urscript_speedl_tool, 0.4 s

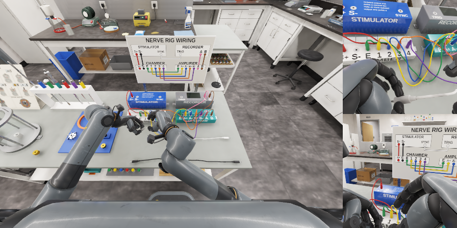R -95 455 303, -62 74 25, 6 -28 96, 28, tips 17 25 124, 26 69 125, 6 69 124, -13 40 67. L -152 536 306, 65 66 -38, 1 -51 -86, 0, tips 16 -34 107, 25 -55 108, 6 -45 63, -14 -42 56. Base. Head 0 52. Camera 661, 0 79 62, 100 0 0

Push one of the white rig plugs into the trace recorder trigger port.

speedl(in_tool([0.007, -0.035, 0.076, 0.00, 0.00, 0.00]), a=5) # right
rq_move(181) # right
set_thumb([0.000, 0.000, 0.000]) # right
set_index([0.000, 0.000, 0.000]) # right
set_middle([0.000, 0.000, 0.000]) # right
set_ring([0.000, 0.000, 0.000]) # right
speedl(in_tool([0.014, 0.016, 0.004, -0.10, 0.11, 0.01]), a=5) # left
rq_move(255) # left
set_thumb([0.000, 0.000, 0.000]) # left
set_index([0.000, 0.000, 0.000]) # left
set_middle([0.000, 0.000, 0.000]) # left
set_ring([0.000, 0.000, 0.000]) # left
set_base([0.000, 0.000, 0.000])
set_head([0.00, 0.00])
